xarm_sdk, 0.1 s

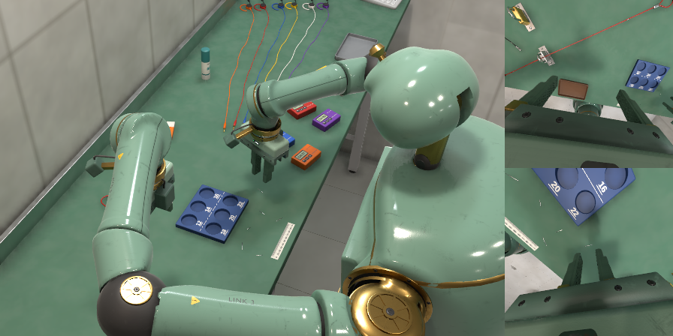R 415 -263 58, -1 1 -100, 91 -41 -1, 26. L 488 107 219, 0 0 -100, 0 -100 0, 110. Camera 74 728 1066, 25 -68 -69, -92 -38 4
right.set_servo_cartesian([415.4, -263.1, 58.1, -179.5, -0.3, 65.9])
right.set_gripper_position(199)
left.set_servo_cartesian([488.1, 106.8, 218.9, -180.0, 0.0, 0.1])
left.set_gripper_position(850)

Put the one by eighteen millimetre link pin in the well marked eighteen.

right.set_servo_cartesian([415.1, -262.3, 50.1, -179.5, -0.3, 65.8])
left.set_servo_cartesian([488.2, 106.6, 219.0, -180.0, 0.0, 0.1])
